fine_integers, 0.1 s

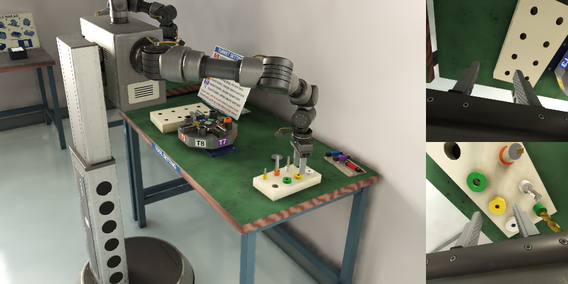R 514 -491 83, 0 0 -100, 42 91 0, 53. L 440 399 232, 0 0 -100, -3 -100 0, 58. Base. Camera -513 -1501 889, 48 75 -45, 84 -54 0
51369,-49146,8259,6729,30664,25,5294,44019,39890,23234,31388,-420,-13,5807,0,0,0

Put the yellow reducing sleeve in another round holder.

51458,-49111,6174,6725,30654,45,5294,44032,39906,23221,31382,-417,0,5807,0,0,5
